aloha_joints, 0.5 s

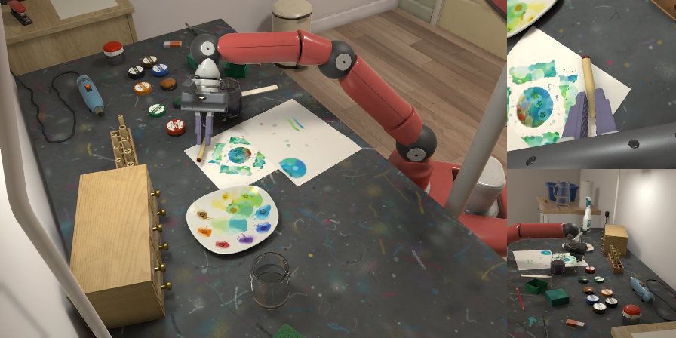R joints 1 40 37 49 11 84 110, 628 280 792, -6 58 -81, 99 10 0, 10. Torso joints 195. Camera 301 1046 1503, 18 -69 -71, -97 -22 -3
[0.025, 0.700, 0.637, 0.853, 0.191, 1.466, 1.911, 0.09, 0.195]

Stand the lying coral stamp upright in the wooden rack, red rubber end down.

[-0.003, 0.635, 0.626, 0.841, 0.072, 1.492, 1.721, 0.00, 0.195]
